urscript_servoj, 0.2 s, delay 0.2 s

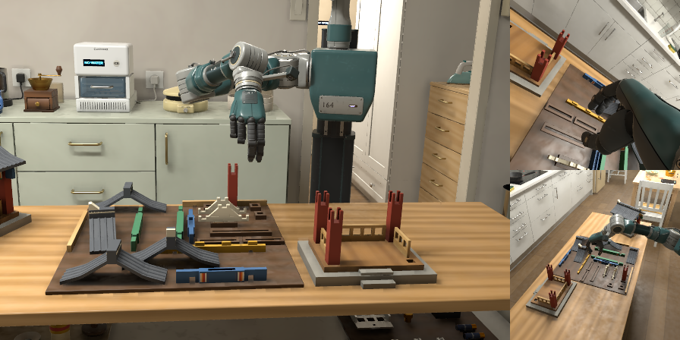R joints 82 43 -67 88 65 -75 30, 660 -163 201, -1 -1 -100, 98 21 -1, 37, tips 14 21 125, 24 72 126, 6 72 126, -10 40 66, -21 39 60. Torso joints 638. Base. Camera 1870 28 480, -96 -15 -25, -16 99 3
servoj([1.4305, 0.7584, -1.1775, 1.5305, 1.1300, -1.3068, 0.5151])
rq_move(158)
set_thumb([0.014, 0.021, 0.125])
set_index([0.024, 0.072, 0.126])
set_middle([0.006, 0.072, 0.126])
set_ring([-0.010, 0.040, 0.066])
set_little([-0.021, 0.039, 0.060])
set_torso([0.638])
set_base([0.000, 0.000, 0.0000])

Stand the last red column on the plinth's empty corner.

servoj([1.4284, 0.7540, -1.1784, 1.5177, 1.1314, -1.3021, 0.5077])
set_thumb([0.015, 0.021, 0.125])
set_little([-0.022, 0.039, 0.060])
set_base([-0.039, 0.031, -0.1565])
